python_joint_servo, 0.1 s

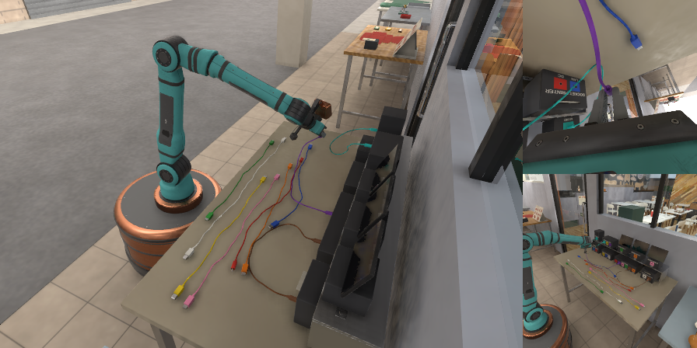R joints 8 5 107 52 53 -85, 781 41 119, 46 57 -68, -77 63 0, 11. Camera 773 -1183 783, -17 79 -60, 98 22 1
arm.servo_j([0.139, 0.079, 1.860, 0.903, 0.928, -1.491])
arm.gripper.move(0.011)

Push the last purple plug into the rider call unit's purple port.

arm.servo_j([0.163, 0.040, 1.847, 0.841, 0.833, -1.301])
arm.gripper.move(0.000)
